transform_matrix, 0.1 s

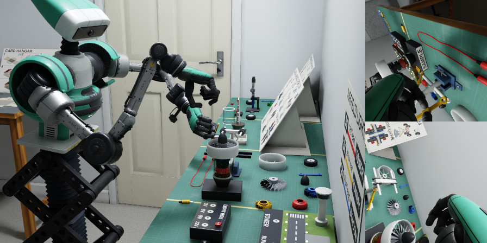R 569 -149 272, 31 -22 -92, 81 57 14, 10, tips 18 29 106, 18 64 108, 6 44 74, -10 40 66, -21 40 59. L 563 73 117, 91 11 -40, 1 96 29, 0, tips 18 -35 106, 19 -55 108, 7 -45 63, -10 -43 56, -22 -42 51. Base. Camera 818 -1402 617, -24 93 -29, 97 24 -2
right matrix: -0.496 0.810 0.314 0.569 0.790 0.571 -0.224 -0.149 -0.361 0.136 -0.923 0.272; gripper: 0.010; thumb: 0.018 0.029 0.106; index: 0.018 0.064 0.108; middle: 0.006 0.044 0.074; ring: -0.010 0.040 0.066; little: -0.021 0.040 0.059
left matrix: -0.417 0.013 0.909 0.563 0.272 0.956 0.111 0.073 -0.867 0.293 -0.402 0.117; gripper: 0.000; thumb: 0.018 -0.035 0.106; index: 0.019 -0.055 0.108; middle: 0.007 -0.045 0.063; ring: -0.010 -0.043 0.056; little: -0.022 -0.042 0.051
base: 0.000 0.000 0.000

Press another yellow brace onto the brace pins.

right matrix: -0.447 0.859 0.251 0.571 0.859 0.490 -0.147 -0.156 -0.249 0.150 -0.957 0.264
left matrix: -0.312 0.037 0.949 0.562 0.391 0.916 0.093 0.065 -0.866 0.400 -0.300 0.112; thumb: 0.018 -0.039 0.104; index: 0.020 -0.051 0.104; ring: -0.010 -0.043 0.055
